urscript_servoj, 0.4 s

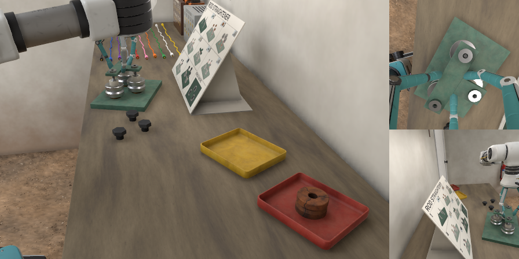R joints 104 15 -84 78 -86 98 -72, 569 55 98, 0 0 -100, 71 -70 0, 42, tips 0 -31 199, 23 12 199, -22 12 199. Torso joints 254. Base. Camera 72 -1002 465, 53 71 -46, 80 -60 0
servoj([1.8083, 0.2632, -1.4723, 1.3526, -1.4979, 1.7187, -1.2602])
rq_move(194)
set_thumb([0.000, -0.031, 0.199])
set_index([0.023, 0.012, 0.199])
set_middle([-0.022, 0.012, 0.199])
set_torso([0.254])
set_base([0.000, 0.000, 0.0000])

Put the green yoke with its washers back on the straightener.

servoj([1.7889, 0.2682, -1.4815, 1.3648, -1.5123, 1.7006, -1.2564])
rq_move(215)
set_thumb([0.000, -0.012, 0.194])
set_index([0.011, -0.003, 0.194])
set_middle([-0.011, -0.002, 0.194])
set_base([0.000, 0.000, -0.0001])
